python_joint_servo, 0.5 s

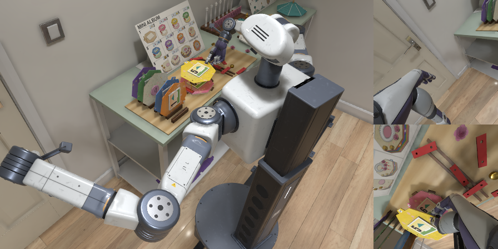R joints 86 52 -92 78 129 -78 94, 560 -186 104, -26 94 -21, 7 -20 -98, 0, tips 15 43 123, 24 52 125, 6 53 125, -10 43 56, -22 42 51. L joints 84 124 -68 86 114 -77 -37, 229 703 223, 0 0 -100, -100 0 0, 96, tips 15 12 123, 21 -106 124, 4 -106 125, -13 -107 122, -28 -104 102. Torso joints 576. Base. Camera -374 631 925, 55 -41 -72, -58 -81 1
right.servo_j([1.500, 0.900, -1.608, 1.367, 2.260, -1.358, 1.641])
right.gripper.move(0.000)
right.move_thumb(0.015, 0.043, 0.123)
right.move_index(0.024, 0.052, 0.125)
right.move_middle(0.006, 0.053, 0.125)
right.move_ring(-0.010, 0.043, 0.056)
right.move_little(-0.022, 0.042, 0.051)
left.servo_j([1.469, 2.172, -1.187, 1.500, 1.994, -1.352, -0.638])
left.gripper.move(0.096)
left.move_thumb(0.015, 0.012, 0.123)
left.move_index(0.021, -0.106, 0.124)
left.move_middle(0.004, -0.106, 0.125)
left.move_ring(-0.013, -0.107, 0.122)
left.move_little(-0.028, -0.104, 0.102)
torso.move(0.576)
base.move(0.000, 0.000, 0.000)

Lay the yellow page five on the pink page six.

right.servo_j([1.500, 0.902, -1.621, 1.352, 2.289, -1.353, 1.640])
right.move_thumb(0.024, 0.089, 0.088)
right.move_index(0.016, 0.025, 0.108)
right.move_middle(0.003, 0.027, 0.107)
right.move_ring(-0.010, 0.043, 0.055)
right.move_little(-0.021, 0.041, 0.051)
left.servo_j([1.466, 2.171, -1.178, 1.498, 1.994, -1.357, -0.636])
torso.move(0.574)
